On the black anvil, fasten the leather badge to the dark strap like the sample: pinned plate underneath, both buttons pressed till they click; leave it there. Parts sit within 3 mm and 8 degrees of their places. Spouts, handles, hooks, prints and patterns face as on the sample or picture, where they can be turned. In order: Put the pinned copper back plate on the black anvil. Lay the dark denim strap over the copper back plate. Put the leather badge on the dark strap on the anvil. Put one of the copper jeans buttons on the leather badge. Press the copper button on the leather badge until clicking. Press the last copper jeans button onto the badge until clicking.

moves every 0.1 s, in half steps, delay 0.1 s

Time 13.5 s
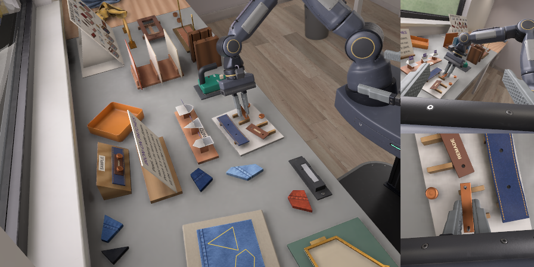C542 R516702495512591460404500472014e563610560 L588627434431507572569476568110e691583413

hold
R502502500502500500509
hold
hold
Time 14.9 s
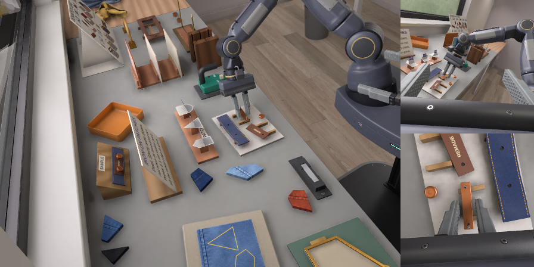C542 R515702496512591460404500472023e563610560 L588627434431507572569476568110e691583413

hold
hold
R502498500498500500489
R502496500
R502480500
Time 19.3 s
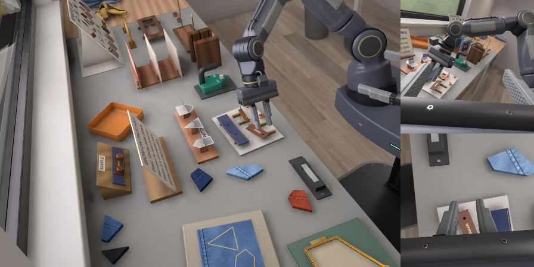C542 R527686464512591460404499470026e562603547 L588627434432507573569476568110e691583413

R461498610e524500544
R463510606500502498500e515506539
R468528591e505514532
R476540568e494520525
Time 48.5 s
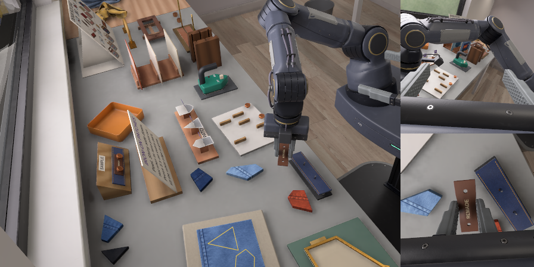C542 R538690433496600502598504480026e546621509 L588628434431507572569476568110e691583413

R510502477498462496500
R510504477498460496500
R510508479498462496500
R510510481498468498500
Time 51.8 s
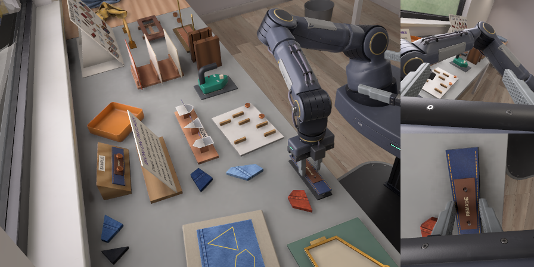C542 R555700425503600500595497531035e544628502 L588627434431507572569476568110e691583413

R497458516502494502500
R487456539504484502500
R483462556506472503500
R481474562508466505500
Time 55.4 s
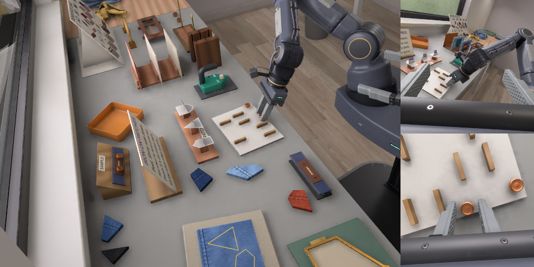C542 R529704493460592493482500598032e562620569 L588627434431507572569476568110e691583413

R502498500500498500468
hold
hold
hold
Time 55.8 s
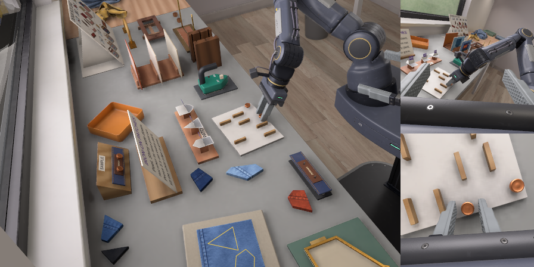C542 R529704493461592492482500598032e562620570 L588627434431507572569476568110e691583413

hold
hold
R502496502
R502480500
R504462496e514482501
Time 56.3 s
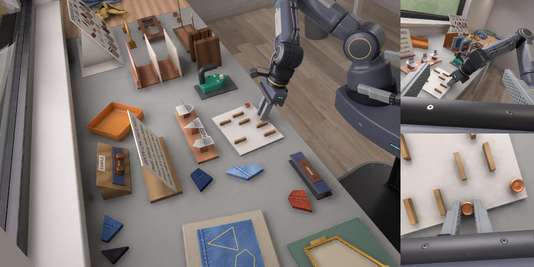C542 R529703493461592492482500598018e562620570 L588628434431507572569476568110e691583413

R510450479500492502500e512480495
R519448460500482502500
R525458440500470500500
R528470431500464500500
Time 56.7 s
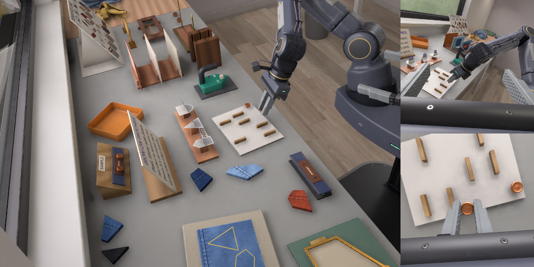C542 R531695489460591490476500597018e564616568 L588628434431507572569476568110e691583413

R530480427500462500500e467512469
R530484427500462500500e463518465
R532488425500462500500e460518459
R534492425500462500500e462518457
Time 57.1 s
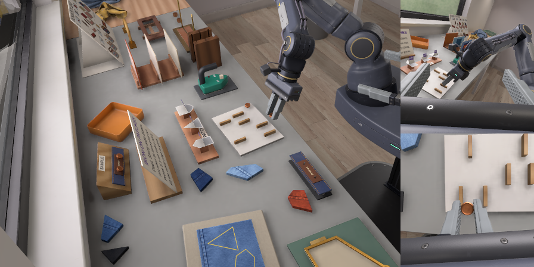C542 R537690475464591481451500587018e558617562 L588627434431507572569476568110e691583413

R534494427498462500500e464520455
R534496427498462500500e464522451
R534498425500462500500e463522447
R534500425500460500500e465526443
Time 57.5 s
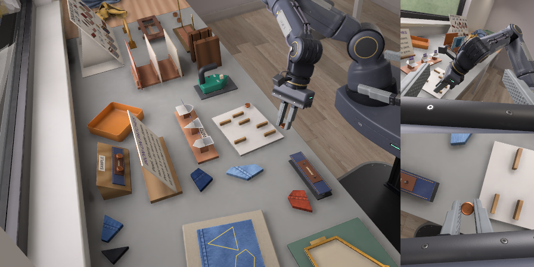C542 R543689459471591472430500571018e551621552 L588627434431507572569476568110e691583413

R532502427500462500500e469528444
R532504431498464500500e473528442
R531510435500468500500e475526442
R527512443500474500500e479522448
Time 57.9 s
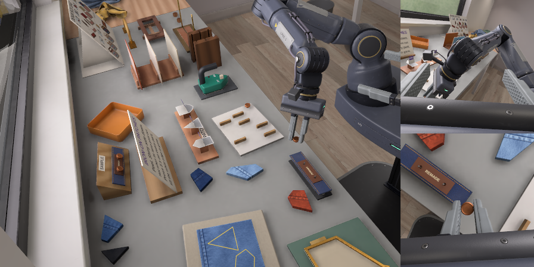C542 R550690444480592465413500549018e544627540 L588628434431507572569476568110e691583413

R520514458500484500500
R512514475
R507508489498498500500
hold
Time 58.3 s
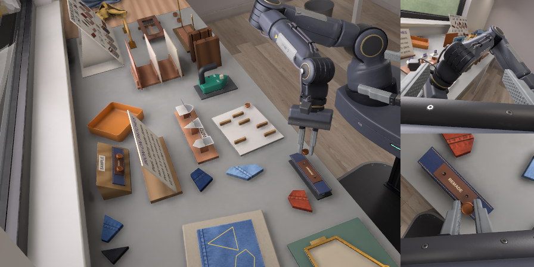C542 R554693434484592463407500538018e541630531 L588628434431507572569476568110e691583413

hold
R495504488
R490510477
R492514479
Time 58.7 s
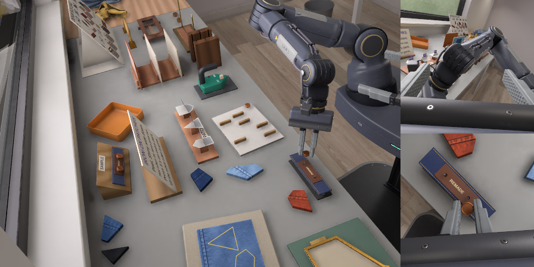C542 R553693433485591462407500537018e541631530 L588627434431507572569476568110e691583413

R497516492
R500516500
R502516502
R502516500
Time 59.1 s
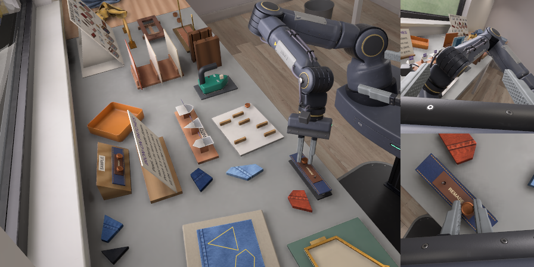C542 R552697430485591462407500537018e540633527 L588627434431507572569476568110e691583413

R500516498
R500520498e494518495
R500524498
R498526498
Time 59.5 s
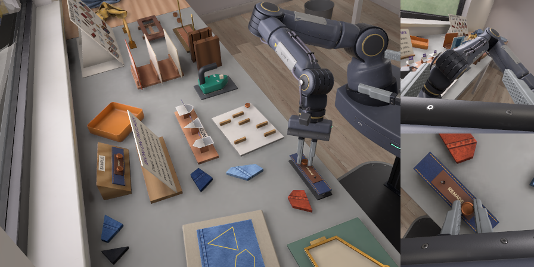C542 R552698430484591462407500537018e539633527 L588627434431507573569476568110e691582413

hold
hold
R500512500
R502502502
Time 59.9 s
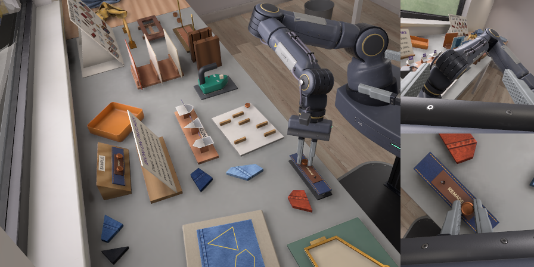C542 R552698430484591461407500537018e539634527 L588628434431507572569476568110e691582413

R502498502
R502496502
hold
hold
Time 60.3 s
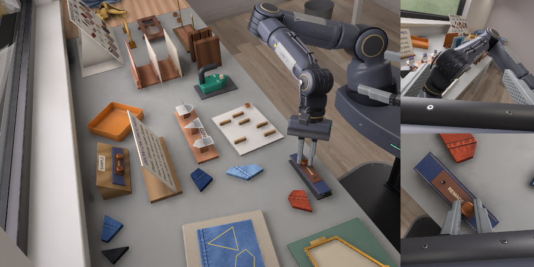C542 R552698430485591462407500537018e539633527 L588628434431507572569476568110e691583413

hold
R500496500
hold
hold
R502498502
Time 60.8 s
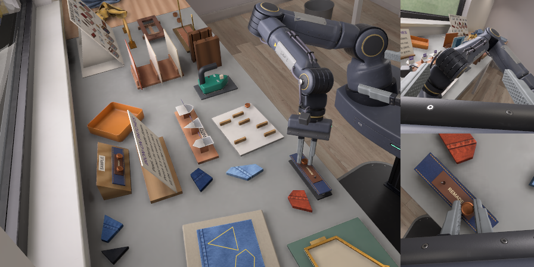C542 R552697430485591462407500538018e539633527 L588627434431507572569476568110e691583413

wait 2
R502502502
R502504500500500500510
R502504500500500500509
hold
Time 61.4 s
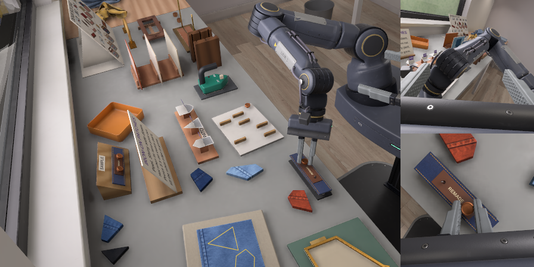C542 R552698430485591462407500538018e539633527 L588627434431507572569476568110e691583413

hold
R500498502
R500490502
R500484502
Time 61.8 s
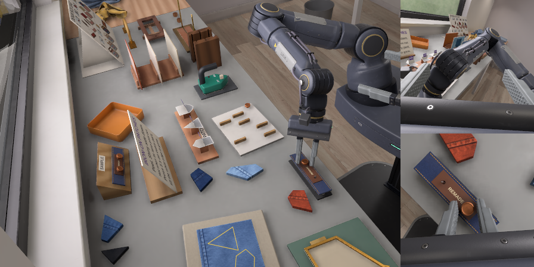C542 R552698430485591462407500537027e539633527 L588627434431507572569476568110e691583413

R502482500
R502486500
R500490496
R497496494
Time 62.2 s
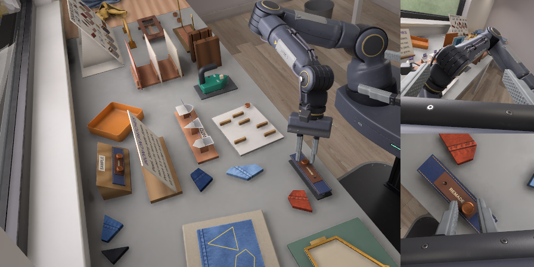C542 R552695430485591462407500537027e540631527 L588627434431507572569476568110e691583413

hold
hold
hold
R500498502500500500473
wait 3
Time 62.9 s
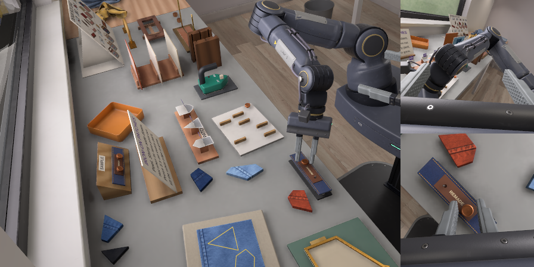C542 R552695429485591462407500537027e540631526 L588627434431507572569476568110e691583413

hold
hold
hold
hold
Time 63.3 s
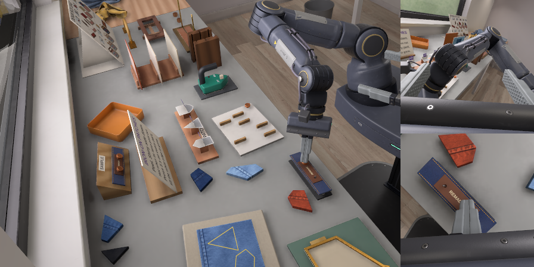C542 R552695429485591462407500537000e540631526 L588627434431507572569476568110e691583413

R502502500e496512498
R502508500e496512496
R502514500
R500516498
R500520498
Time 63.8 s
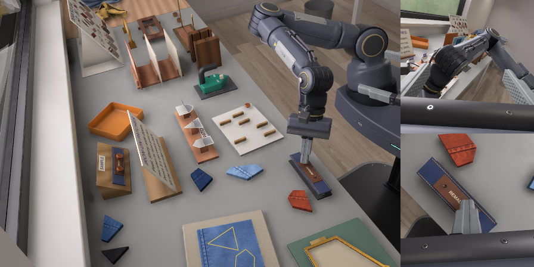C542 R552695429484591462407500537000e539633526 L588627434431507572569476568110e691582413

R500526498
R500528498
hold
R500528498
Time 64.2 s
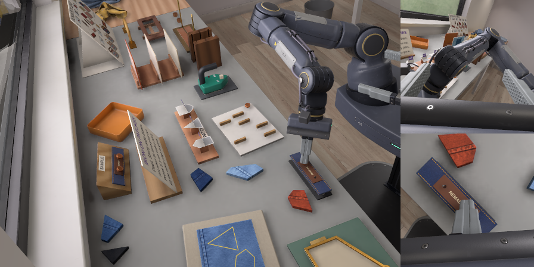C542 R552696429484591462407499537000e539633526 L588627434431507572569476568110e691582413

hold
hold
R502518498
R502508500
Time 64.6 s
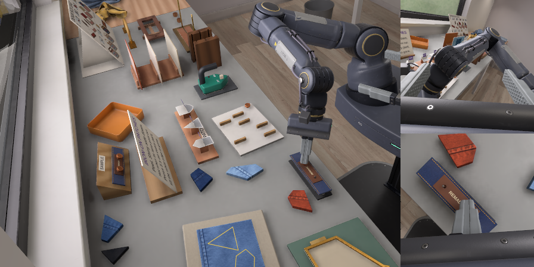C542 R552696429484591462407499537000e539633526 L588628434431507572569476568110e691582413

R502500500
R502492502500500498528
hold
R502494502
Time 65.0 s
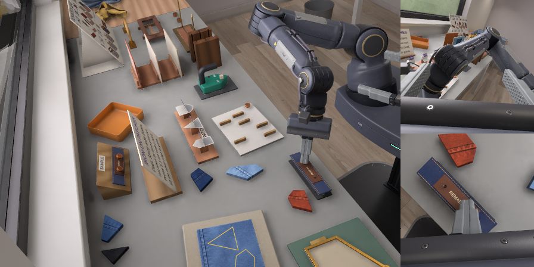C542 R552695429485591463407500537000e540632526 L588628434431507572569476568110e691583413

hold
hold
hold
hold
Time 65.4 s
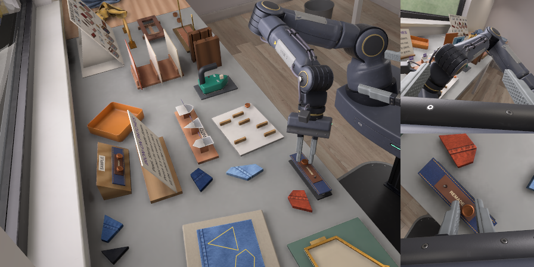C542 R552695429485591462407500537028e540632526 L588627434431507572569476568110e691583413

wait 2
R503504506
R505510508
R503516508e496512502
R502516504e496514498
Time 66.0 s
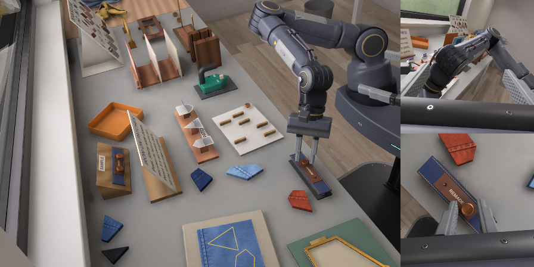C542 R552696430485591462407500538028e540632527 L588627434431507572569476568110e691583413

R502512502e498510498
Re500504498
hold
R500498500500500500472
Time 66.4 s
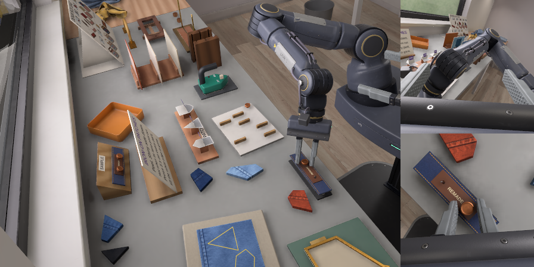C542 R552698430485591462407500538028e539634527 L588628434431507572569476568110e692583413

hold
hold
R502498502
hold
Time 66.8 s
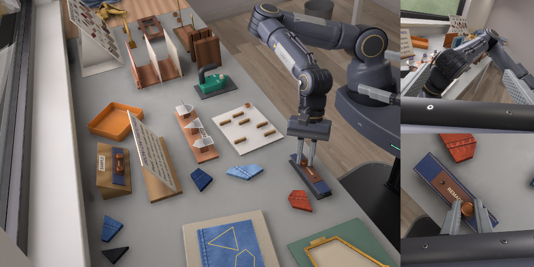C542 R552698430485591462407500538019e539634527 L588627434431507572569476568110e692583413

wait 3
R502496502
R502494500
hold
hold
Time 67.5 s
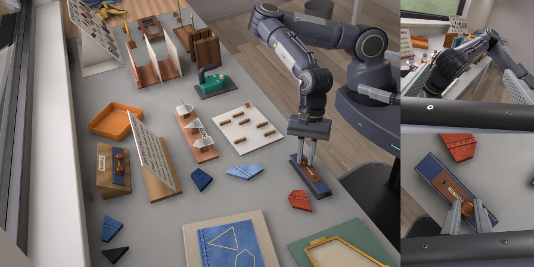C542 R552698430485591462407500538018e539633527 L588627434431507572569476568110e692583413

R500498502
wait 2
R502502502
R502502502500500500510
R502502502500500500509
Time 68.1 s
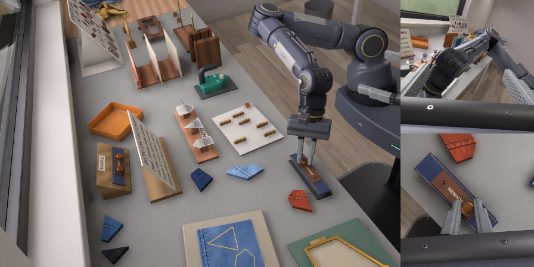C542 R552698430485591462407500537018e539633527 L588627434431507572569476568110e692583413

hold
hold
hold
hold
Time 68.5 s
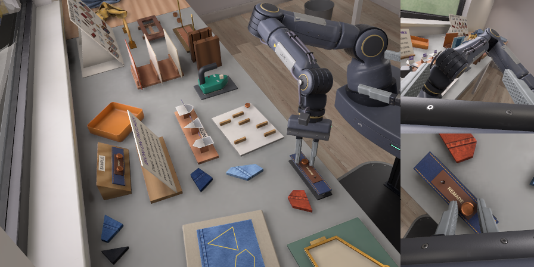C542 R552698430485591462407500538028e539634527 L588627434431507572569476568110e692583413

R500498500
R500492500
R502484500
R502482502
R502484500
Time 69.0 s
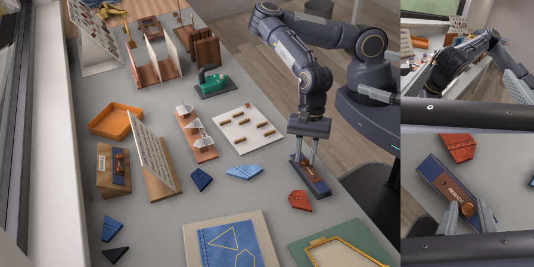C542 R552696430485591462407500537027e540633527 L588627434431507572569476568110e692583413

R500490498
R499496494
hold
R500500498
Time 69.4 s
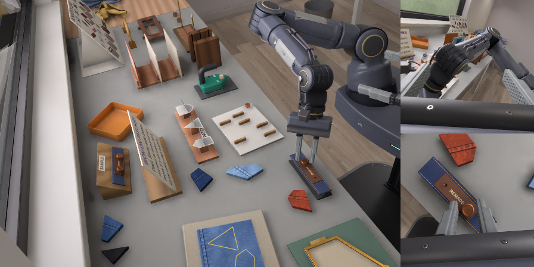C542 R552695430485592462407500537027e540632527 L588627434431507572569476568110e692583413

R500498500
R500498500500500502473
hold
R502498502500500500500
hold
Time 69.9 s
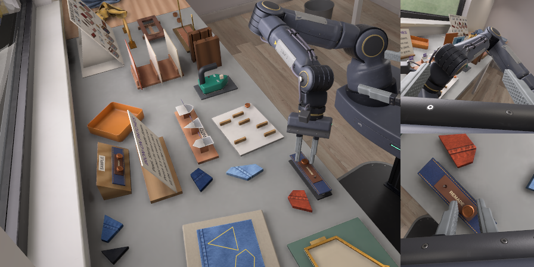C542 R552695429485591463407500537027e540632526 L588627434431507572569476568110e692583413

hold
hold
R500502500
R500508500
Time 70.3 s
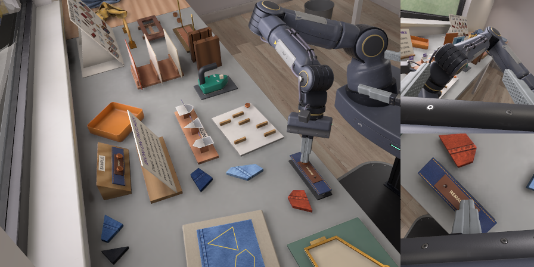C542 R552695429485591463407500537000e540632526 L588627434431507572569476568110e692583413

R502512500
R502514500
R500518500
R500524500e494518495
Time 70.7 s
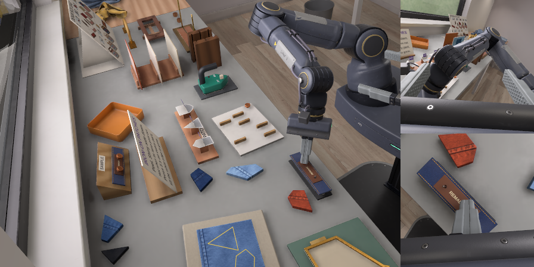C542 R552696429485591462407500537000e540632526 L588627434431507572569476568110e691583413

R500528498e491522493
R500532498
R500534500
hold
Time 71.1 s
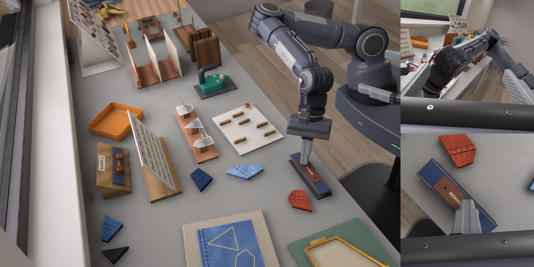C542 R552696429484591461407500537000e539633526 L588627434431507572569476568110e691582413

R500534500
hold
hold
R500522500
R502510502
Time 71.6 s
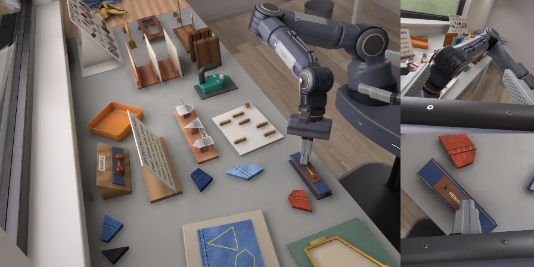C542 R552696429484591461407499537000e539633526 L588627434431507572569476568110e691582413

R502500504
R502494504502500498528
R502492504500500500500
hold
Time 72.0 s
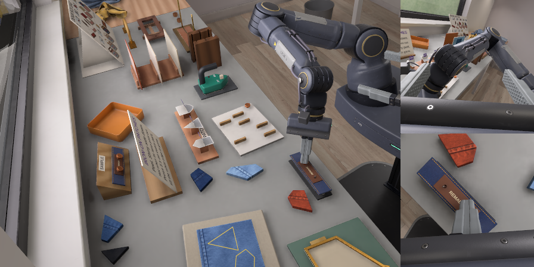C542 R552695429485592463407500537000e540632526 L588628434431507572569476568110e691583413

hold
hold
hold
hold
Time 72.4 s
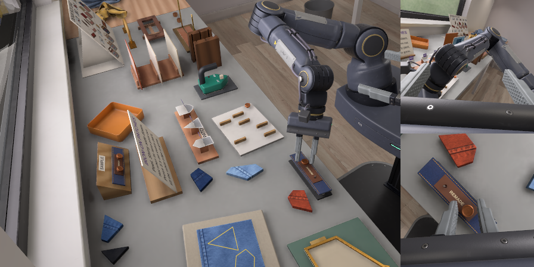C542 R552695429485591462407500537028e540632526 L588627434431507572569476568110e691583413

R502504504
R505510508
R505516508
R502516504
R500510502
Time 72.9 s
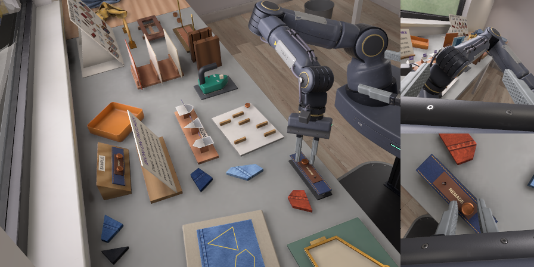C542 R552696430485591462407500537028e540632527 L588627434431507572569476568110e691583413

hold
R502500500
R502500500500500500472
hold
